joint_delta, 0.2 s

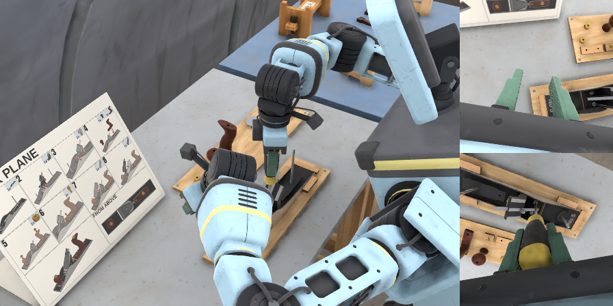R joints 128 -6 -80 86 -79 98 -119, 395 118 198, 0 2 -100, -54 84 1, 29. L joints 148 75 -109 131 -98 65 39, 474 290 181, 53 -20 -82, -34 -94 1, 38. Torso joints 407. Base. Camera -51 990 1025, 42 -65 -63, -84 -54 0

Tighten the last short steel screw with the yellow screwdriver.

R497500497502497497502471 B500500500
